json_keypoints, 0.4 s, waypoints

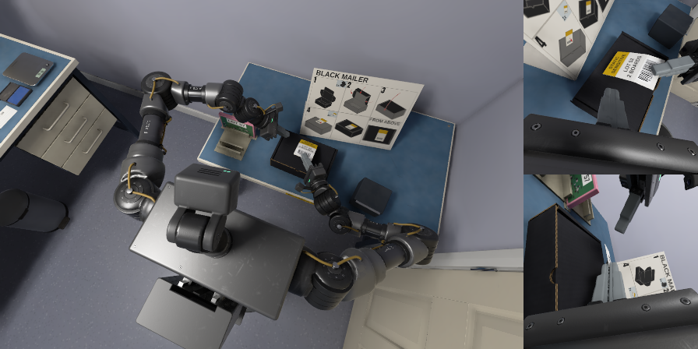R 476 -102 136, 74 65 -18, 24 -1 97, 0. L 534 0 158, 22 -67 -71, -95 -31 0, 0. Base. Camera 51 -117 1023, 31 15 -94, 39 -92 -2
{"right": {"points": [387.3, -179.6, 157.1, 473.7, -101.6, 126.1, 478.5, -101.8, 145.8]}, "left": {"points": [507.7, 80.8, 242.6, 524.6, -3.0, 157.8, 543.6, 3.2, 157.8]}, "base": [0.0, 0.0, 0.000]}

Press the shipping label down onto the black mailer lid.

{"right": {"points": [386.7, -178.2, 138.9, 467.9, -100.9, 95.0, 475.7, -101.2, 113.7]}, "left": {"points": [529.3, 7.8, 202.7, 546.1, -76.0, 117.8, 565.1, -69.8, 117.8]}, "base": [-0.1, 0.0, -0.001]}
